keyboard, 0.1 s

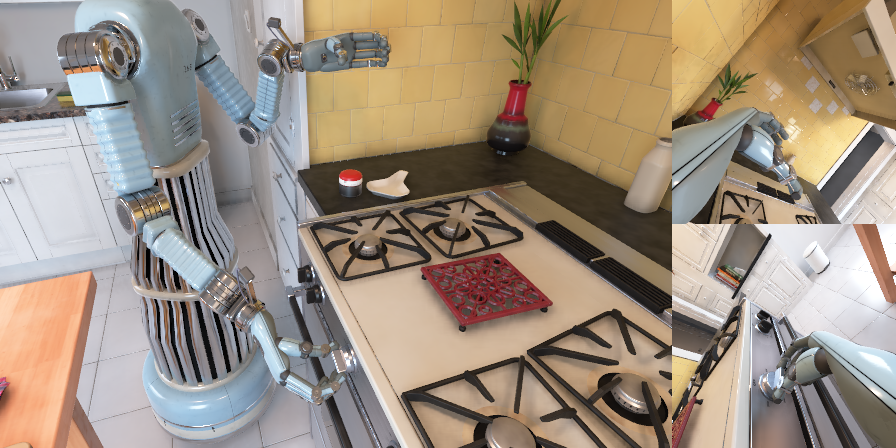R -6 582 484, 97 6 23, 18 43 -88, 32, tips 14 64 127, 25 119 127, 6 107 126, -11 108 123, -28 110 107. L 57 154 957, 36 12 -93, -92 21 -33, 86, tips 16 -38 127, 25 -140 127, 6 -140 127, -11 -141 123, -27 -144 106. Camera 1428, 0 53 85, 100 0 0

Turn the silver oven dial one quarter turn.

R> f2 s1 k5 l2 x15 L> x1
